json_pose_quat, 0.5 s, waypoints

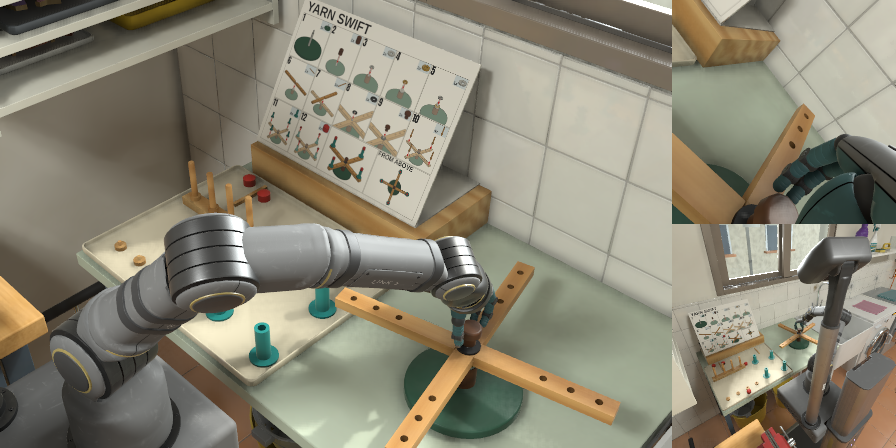R 488 -245 134, -2 -1 -100, 99 15 -2, 43, tips 12 12 105, 18 67 105, 3 67 105. Base. Camera -266 -717 991, 57 55 -61, 70 -72 0
{"arm": {"position": [0.488, -0.245, 0.134], "rotation": [0.004, -0.652, -0.758, 0.010], "gripper": 0.043, "thumb": [0.012, 0.012, 0.105], "index": [0.018, 0.067, 0.105], "middle": [0.003, 0.067, 0.105]}, "base": [0.000, 0.000, 0.000]}

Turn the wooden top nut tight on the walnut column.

{"arm": {"position": [0.488, -0.248, 0.137], "rotation": [0.003, -0.225, -0.974, 0.000], "gripper": 0.039, "thumb": [0.012, 0.016, 0.105], "index": [0.018, 0.064, 0.105], "middle": [0.003, 0.063, 0.105]}, "base": [0.000, 0.000, -0.001]}
